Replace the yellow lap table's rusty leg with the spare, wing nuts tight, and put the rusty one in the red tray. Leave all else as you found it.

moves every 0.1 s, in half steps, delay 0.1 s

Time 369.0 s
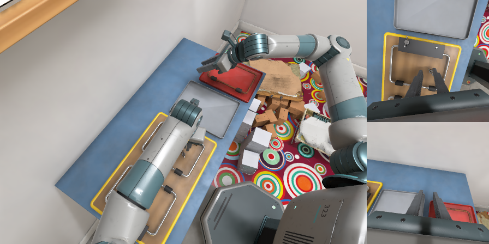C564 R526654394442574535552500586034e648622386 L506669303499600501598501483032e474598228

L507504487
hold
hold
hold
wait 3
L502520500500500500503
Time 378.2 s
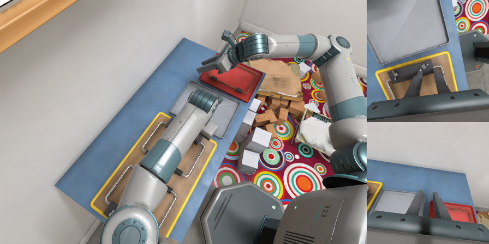C564 R526654394443574535552500586034e648622386 L519673316500600499578499438036e481603242

L551500544502486500500
L550500521502484500500
L548500500502484500500
L539502483500484500500
L530502470500484500500e488488483
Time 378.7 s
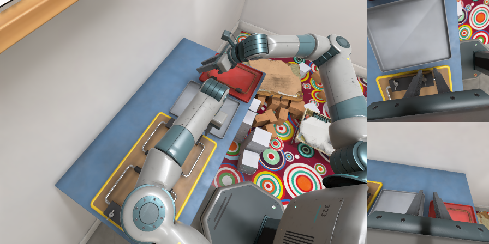C564 R526654394443574535552500586034e648622386 L527673324500600500585500447037e488602251

L515502458500484500500e475486467
L493500445500484500500
L477500445500484500500
L466500454498484500500
L463502476500484500500
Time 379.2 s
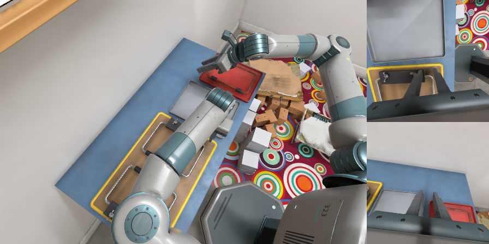C564 R526654394442574535552500586034e648622386 L529673315500600500590500457036e485600245

L461502498498484500500
L463502515500484500500
L469502531500484500500
L484502548500484502500
L502502565500486502500
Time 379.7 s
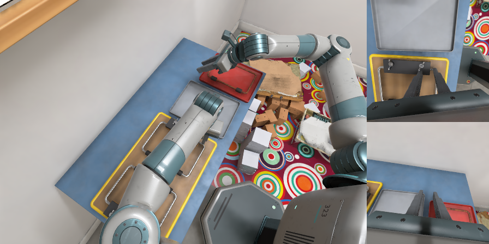C564 R526654394443574535552500586034e648622386 L521673314500600500595500468036e481600241

L520500569500486502500
L532500560502484500500
L540500537502484500500
L544502515502484500500
L542502496500486500500
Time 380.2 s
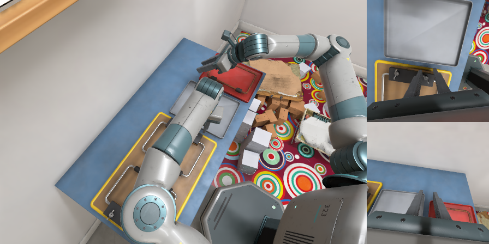C564 R526654394443574535552500585034e648622386 L524673326500600500598500479036e489601251

L541502484500486500500
L532500465500484500500
L516500446500484500500
L497500437500484500500
L485502445500484500500
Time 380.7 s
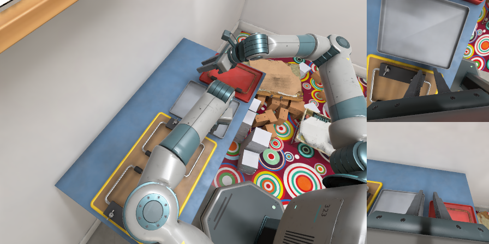C564 R526654394442574535552500586034e648622386 L531673322500600500599500490037e489599250

L472502464500484500500
L465502483498484500500
L460502502498484500500
L461502517498484500500
L471502532500486502500
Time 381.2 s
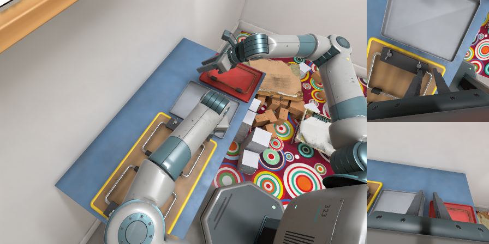C564 R526654394443574535552500586034e648622386 L525673314500600500600500501036e483598243

L490504541
L497506536
L492508523500500500500
L487506509
L491504502
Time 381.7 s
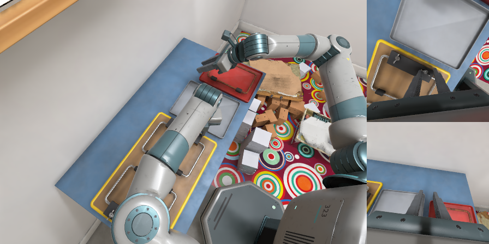C564 R526654394443574535552500586034e648622386 L521673321500600500600500507036e485600246

hold
hold
hold
hold
L502500500500502502464
L502500500500512502500
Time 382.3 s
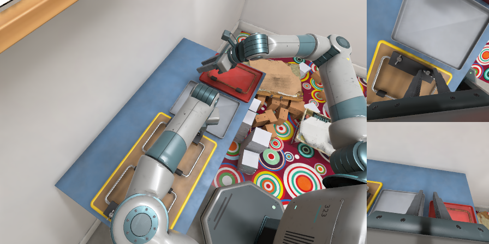C564 R526654394443574535552500586034e648622386 L520674321500600500600500507036e485600246

L502500500500550500500
L502500500500594500500
L502500500500628500500
L502500500500636500500e491516494
L502500500500620500500
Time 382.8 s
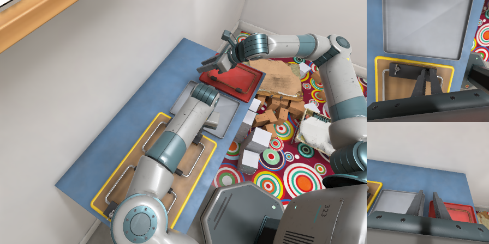C564 R526654394443574535552500586034e648622386 L520674321500600500594500465013e484602246

L502500500500596500500
L502500500500570500500
L502500500500550500500
L502500500500532500500
hold
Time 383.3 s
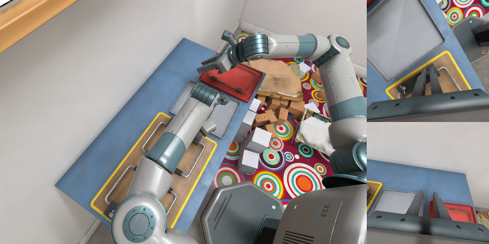C564 R526654394443574535552500586034e648622386 L520674321500600500553500415013e484604246

hold
hold
hold
L502500500500504502540
L502500500500504502540
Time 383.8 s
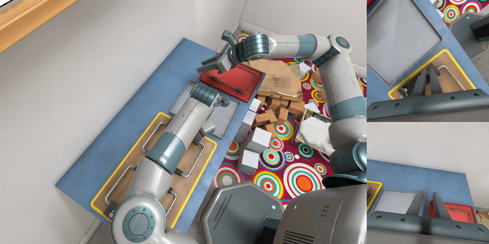C564 R526654394443574535552500586034e648622386 L520674321500600500548500412013e484605246

L502500500500504502540
L504502501500502500517
hold
hold
L502484500
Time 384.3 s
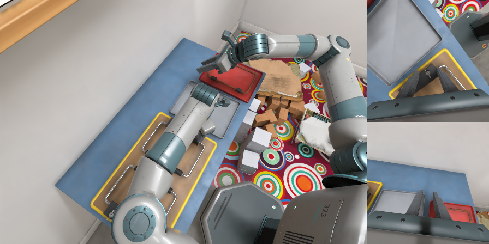C564 R526654394443574535552500586034e648622386 L520674321500600500546500411060e484605246

L502454499
L504426491511500505500
L510414478529500509500
L514416462548500516500
L518422451563500520500
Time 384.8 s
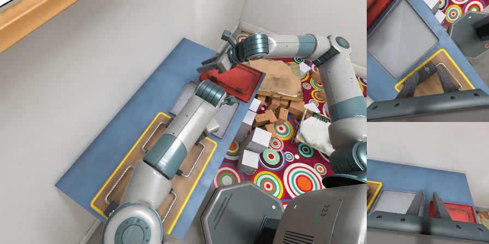C564 R526654394442574535552500586034e648622386 L521662319497600509546509412060e483599243

L522428446568500523500
L525430442571502522500
L523438448563502520500
L519450455550502515500
L516468471533502508500
